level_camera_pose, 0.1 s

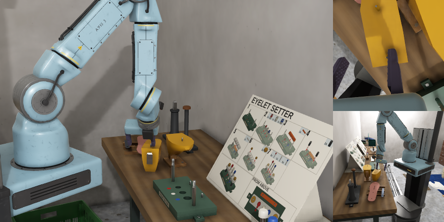R -47 444 1385, 7 87 49, 99 0 -13, 67. Base. Camera 1341, 0 24 97, 100 -1 0
R488611596507587549599500487067 B500500500

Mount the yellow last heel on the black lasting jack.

R490611597
